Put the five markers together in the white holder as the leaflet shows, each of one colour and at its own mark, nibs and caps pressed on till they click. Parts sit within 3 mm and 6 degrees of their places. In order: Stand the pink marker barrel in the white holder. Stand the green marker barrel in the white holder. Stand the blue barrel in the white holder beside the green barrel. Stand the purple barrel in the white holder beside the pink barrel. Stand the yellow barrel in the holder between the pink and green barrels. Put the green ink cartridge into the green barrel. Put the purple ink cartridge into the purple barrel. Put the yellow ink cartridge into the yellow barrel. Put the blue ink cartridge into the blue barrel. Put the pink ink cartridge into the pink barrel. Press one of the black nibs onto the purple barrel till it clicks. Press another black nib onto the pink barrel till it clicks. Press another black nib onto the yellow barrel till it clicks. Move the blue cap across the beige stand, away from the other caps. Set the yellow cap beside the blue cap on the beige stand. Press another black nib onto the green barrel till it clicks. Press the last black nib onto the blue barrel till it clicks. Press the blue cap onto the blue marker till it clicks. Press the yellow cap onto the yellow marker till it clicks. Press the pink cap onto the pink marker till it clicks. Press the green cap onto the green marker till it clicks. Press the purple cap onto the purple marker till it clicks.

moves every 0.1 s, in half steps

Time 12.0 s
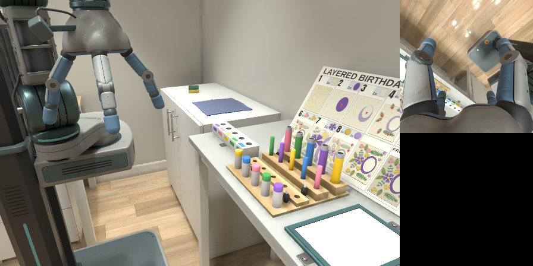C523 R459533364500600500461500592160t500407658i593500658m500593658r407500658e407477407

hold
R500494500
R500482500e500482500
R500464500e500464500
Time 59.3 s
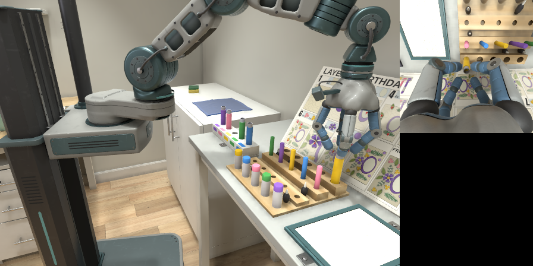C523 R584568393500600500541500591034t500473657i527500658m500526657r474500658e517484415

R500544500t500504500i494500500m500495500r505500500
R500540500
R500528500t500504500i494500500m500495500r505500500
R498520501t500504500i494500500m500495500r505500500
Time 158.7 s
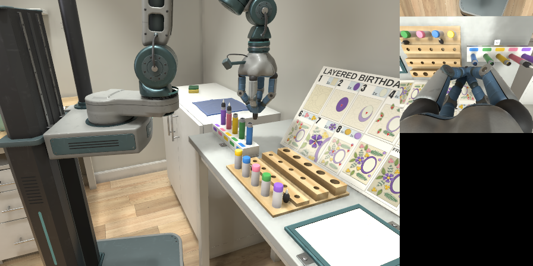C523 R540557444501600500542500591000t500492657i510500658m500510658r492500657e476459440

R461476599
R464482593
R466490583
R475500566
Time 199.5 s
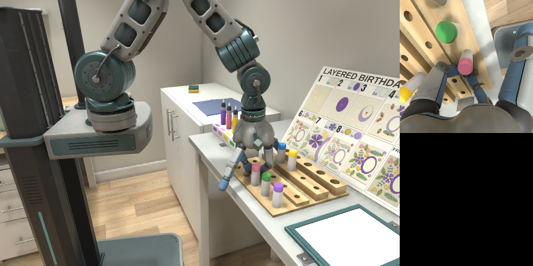C523 R536595412507600507434500576012t500485657i621500641m500516657r379500641e487474407

Ri493500505r507500505
Ri493500505r507500505
R500498500i493500505r507500505
R500492500i493500505r507500505
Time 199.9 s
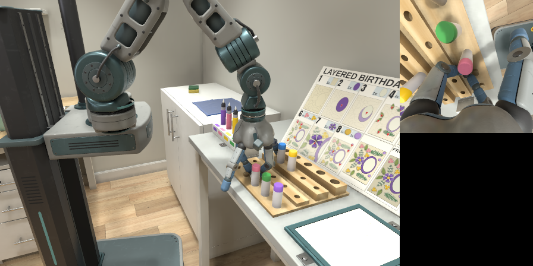C523 R536595412507600507434500576012t500485657i613500647m500516657r387500647e487473407

R500484500i493500505r507500505
R500466500i493500504r507500504
R500446500i493500504r507500504
R500438500i492500504r508500504
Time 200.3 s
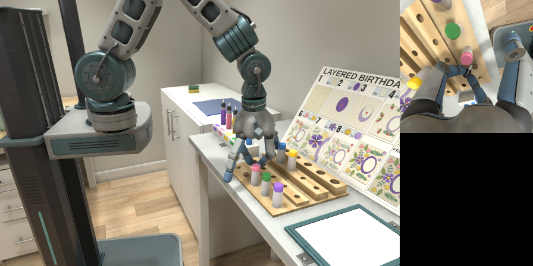C523 R536586411508599507434500576012t500485657i605500652m500516657r395500652e482470407

R500444500
R501460502i495500503r505500503
R501474502
R500484500i497500502r503500502
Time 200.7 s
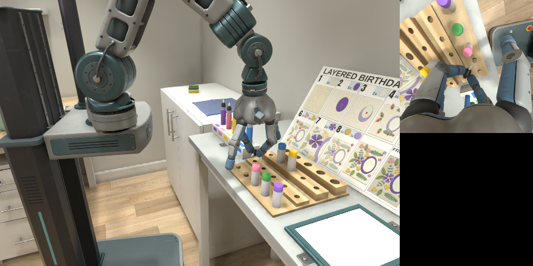C523 R536578412508599507435500576012t500485657i599500655m500516657r401500655e477467408

hold
hold
hold
R501488502
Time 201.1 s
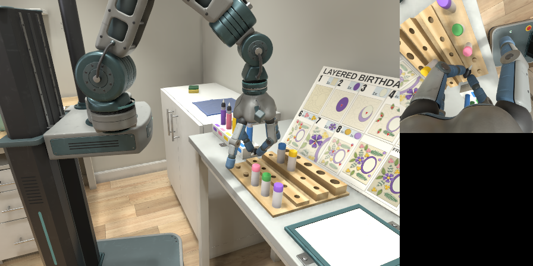C523 R536578412507600507434500576012t500485657i597500656m500516657r403500656e476467407

R498476505
R492460514
R485450527
R474444549498496501500
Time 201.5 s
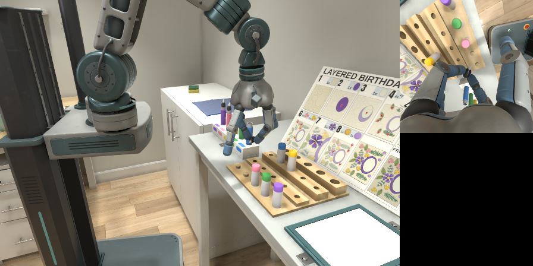C523 R534569416508599507434500575012t500485657i597500656m500516657r403500656e471464409

R464444568498490501500
R458454581497482504500
R456464586497476504500
R454476590496470505500
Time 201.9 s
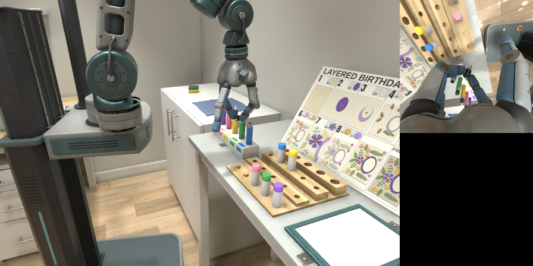C523 R525559432506600505424501566012t500485657i597500656m500516657r403500656e461460413

R452486591496466505500
R453498592496466505500
R453508592496466505500
R452518591496468505500
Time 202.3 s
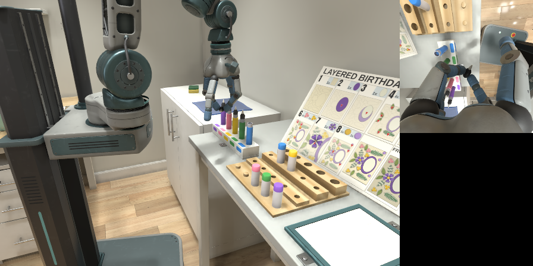C523 R515560452502600502411501545012t500485657i597500656m500516657r403500656e460460416

R454528587497470504500
R456544581497472504500
R459556575499478503500
R465568565498484501500
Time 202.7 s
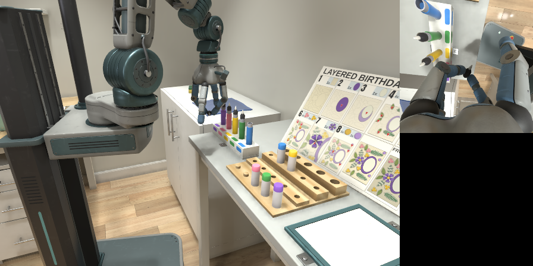C523 R506569468500600500404500528012t500485657i597500656m500516657r403500656e466460425

R471578555500492500500e540518565
R478590542e539526567
R482592530e540532569
R491582516
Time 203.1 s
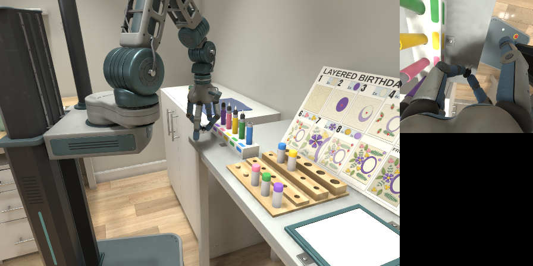C523 R502588477500600499403500526012t500485657i597500656m500516657r403500656e475465439

R496566509
R499544503502500499500
R500524500
R500512500
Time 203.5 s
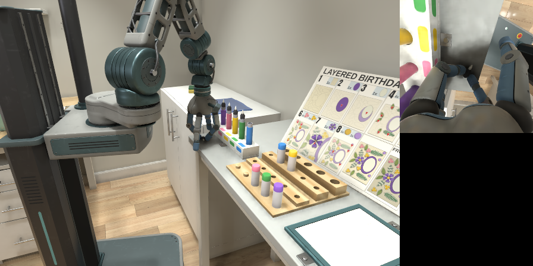C523 R501596477500600500403500526012t500485657i597500656m500516657r403500656e480469447

hold
hold
hold
Rt500504498m500493497
Rt500501499m500498499
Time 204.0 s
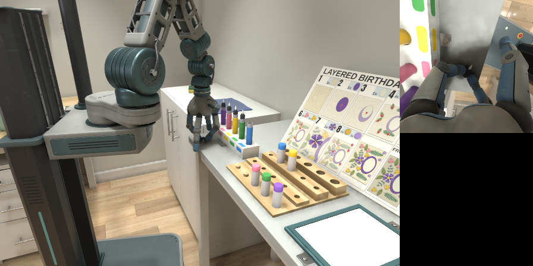C523 R501597477500600500403500526012t500485657i597500656m500516657r403500656e480469447

Rt500499500m500501500
Rt500497500m500503500
Rt500496500m500504500
hold
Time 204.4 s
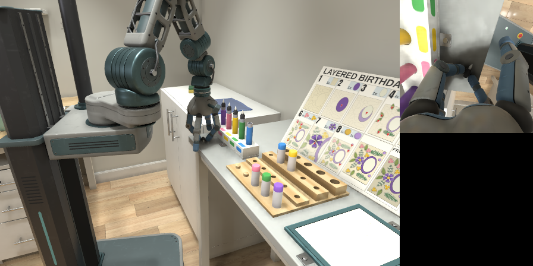C523 R501597477500600500403500526019t500481657i597500656m500519657r403500656e480469447

Ri506500497r494500497
Rt500499500
hold
hold
